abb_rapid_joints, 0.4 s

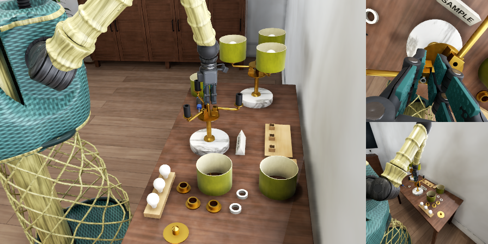R joints 137 21 12 117 -50 -32 64, 651 -243 222, 0 0 -100, -39 -92 1, 15. Torso joints 689. Base. Camera 0 -1370 937, 35 77 -53, 89 -46 -7
MoveAbsJ [137.2,20.6,12.4,117.1,-50.2,-31.6,63.6], vmax, fine, tool0;
g_MoveTo 15.3;
Set_torso [689.2];
Set_base [0.0,0.0,0.0];

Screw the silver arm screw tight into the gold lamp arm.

MoveAbsJ [134.4,26.9,19.6,116.9,-60.5,-38.5,33.5], vmax, fine, tool0;
Set_base [0.1,0.0,0.0];
